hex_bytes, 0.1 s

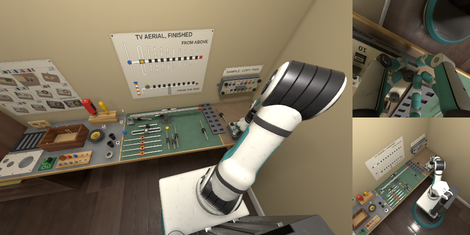R 424 688 432, -1 100 0, -96 0 27, 30, tips 0 -26 147, 27 -9 147, 16 23 147, 4 15 139, -25 -8 147. Base. Camera 758, 0 76 64, 100 0 0

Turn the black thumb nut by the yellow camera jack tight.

7ED815800800800800DD58008008008008008008008008008107E47FE7F47FA7FB800800800
